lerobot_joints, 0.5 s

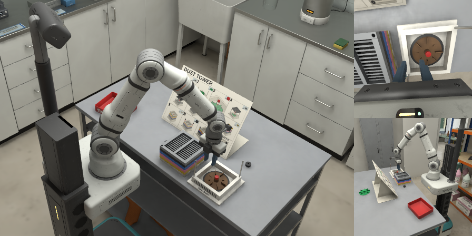R joints 43 21 119 0 40 -45, 383 -302 960, 0 1 -100, 2 -100 -1, 30. Torso joints 512. Base. Camera -685 -1038 2283, 57 50 -65, 70 -72 6
{"j1.pos": 43.1, "j2.pos": 20.9, "j3.pos": 119.1, "j4.pos": 0.2, "j5.pos": 40.5, "j6.pos": -44.6, "grip.pos": 28, "t1.pos": 512.4, "forward.pos": 0.0, "left.pos": 0.0, "turn_left.pos": 0.0}

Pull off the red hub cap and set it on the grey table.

{"j1.pos": 47.1, "j2.pos": 28.0, "j3.pos": 114.2, "j4.pos": -0.3, "j5.pos": 38.1, "j6.pos": -48.2, "grip.pos": 28, "t1.pos": 512.4, "forward.pos": 0.1, "left.pos": 0.0, "turn_left.pos": 0.0}
